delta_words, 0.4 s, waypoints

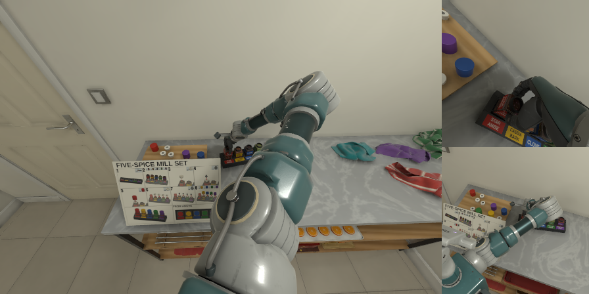R 44 616 599, -1 100 -10, -23 9 97, 39, tips 15 19 124, 23 72 125, 6 73 125, -10 43 56, -22 42 51. Base. Head -70 45. Camera 708, 0 71 71, 100 0 0

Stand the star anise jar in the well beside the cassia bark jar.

R left 5 down 13 near 6 tipaway 5 tipright 3 close 15t500523495i500489498m499489496r500500500l501500501 B501500500 E504500
